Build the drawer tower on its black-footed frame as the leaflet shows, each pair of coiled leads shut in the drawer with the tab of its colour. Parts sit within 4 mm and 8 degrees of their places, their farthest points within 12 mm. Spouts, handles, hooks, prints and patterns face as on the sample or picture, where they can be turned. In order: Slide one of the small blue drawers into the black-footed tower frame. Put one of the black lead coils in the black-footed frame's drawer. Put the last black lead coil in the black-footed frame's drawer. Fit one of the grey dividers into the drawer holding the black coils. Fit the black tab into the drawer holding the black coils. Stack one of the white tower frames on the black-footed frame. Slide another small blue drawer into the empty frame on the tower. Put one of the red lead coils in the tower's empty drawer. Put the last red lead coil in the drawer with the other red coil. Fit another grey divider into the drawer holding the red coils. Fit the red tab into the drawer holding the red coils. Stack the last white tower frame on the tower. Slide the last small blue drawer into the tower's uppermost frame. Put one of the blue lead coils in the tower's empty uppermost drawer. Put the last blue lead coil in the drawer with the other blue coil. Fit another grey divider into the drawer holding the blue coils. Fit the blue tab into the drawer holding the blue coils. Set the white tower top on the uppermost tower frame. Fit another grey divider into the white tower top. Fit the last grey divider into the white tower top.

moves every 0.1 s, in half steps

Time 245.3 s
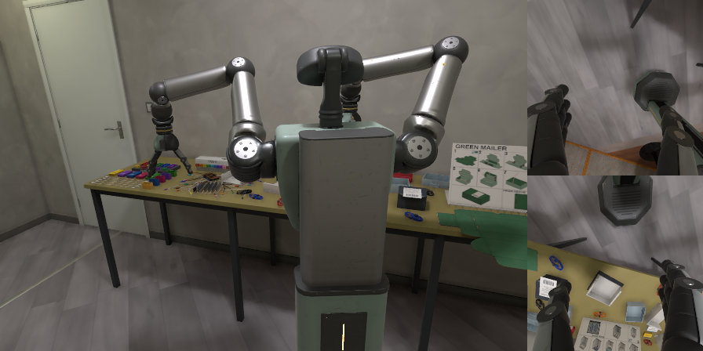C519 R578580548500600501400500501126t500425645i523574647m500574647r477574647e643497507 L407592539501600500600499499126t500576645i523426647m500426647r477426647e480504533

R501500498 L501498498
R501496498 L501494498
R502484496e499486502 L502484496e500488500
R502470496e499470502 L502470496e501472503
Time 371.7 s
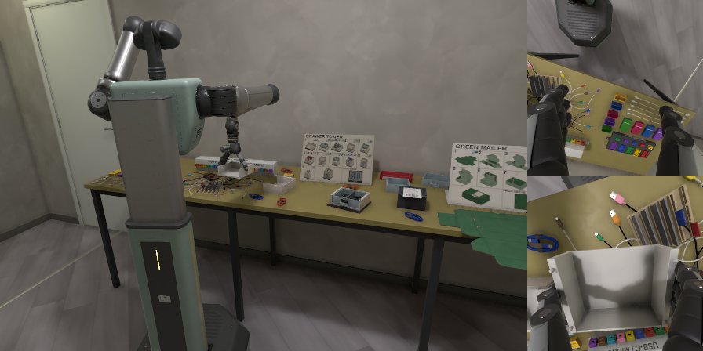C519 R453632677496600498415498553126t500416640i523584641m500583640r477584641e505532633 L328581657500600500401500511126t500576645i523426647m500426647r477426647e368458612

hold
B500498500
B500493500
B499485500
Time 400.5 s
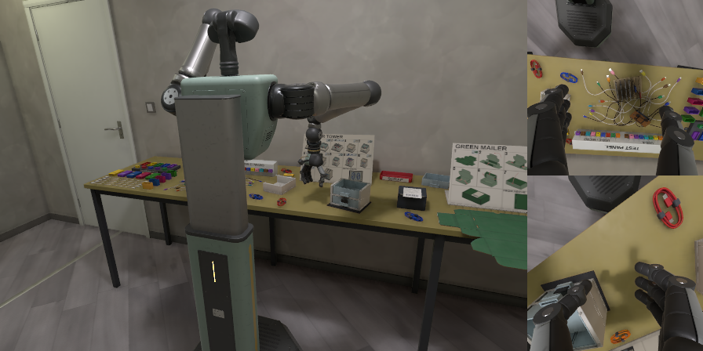C519 R554636613501600500433501575061t500457645i523536647m500536646r477535647e599530565 L426581646500600500407500537126t500576645i523426647m500426647r477426647e453457594

R415524502502466501500t500505500e460512555
R412526503502464501500i500499500m500499500r500499500
R414526504499464502500t500511498i500495499m500495499r500495499
R414526504499464502500t500502500i500501500m500501500r500501500
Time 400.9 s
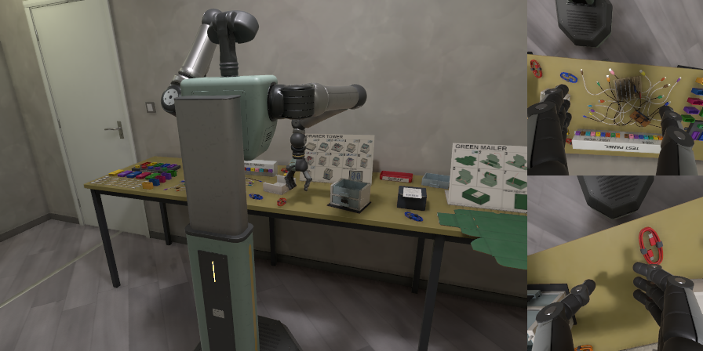C519 R535642614500600500416500554052t500464645i523533646m500534646r477533646e590534577 L426581646500600500407500537126t500576645i523426647m500426647r477426647e453457594

R415528502500464500500
R419526503500466500500
R423524503502468501500e441518543
R441518502502476501500e452512532
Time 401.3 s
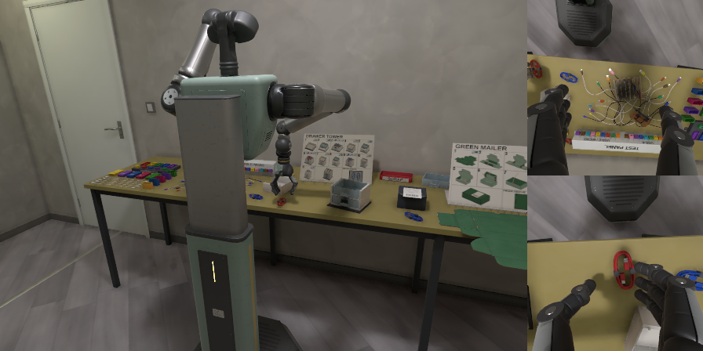C519 R518648615500600500405500532057t500462645i523536647m500536646r477536646e577539588 L426581646500600500407500537126t500576645i523426647m500426647r477426647e453457594

R460512499500484500500
R481506499500492500500
hold
hold
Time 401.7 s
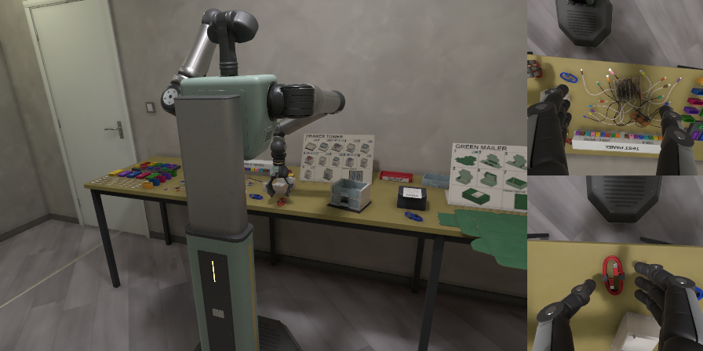C519 R514649615501600500404501527057t500462645i523536647m500537646r477536646e572540591 L426582646500600500407500537126t500576645i523426647m500426647r477426647e453457594

hold
hold
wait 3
R502498496
hold
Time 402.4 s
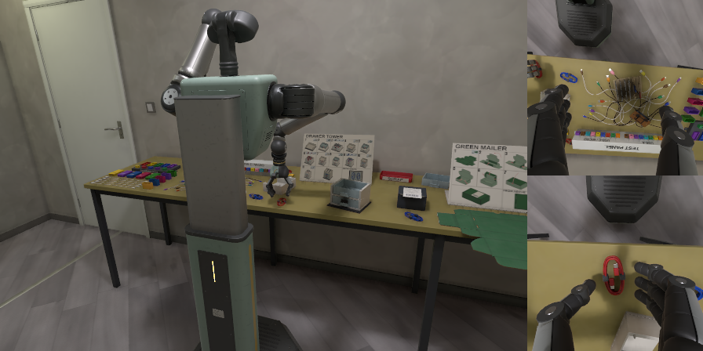C519 R514649615500600500404500527057t500462645i523536647m500537646r477536646e572540591 L426582646500600500407500537126t500576645i523426647m500426647r477426647e453457594

hold
hold
R504510506500498500500
R510524513
R510534513500498500500
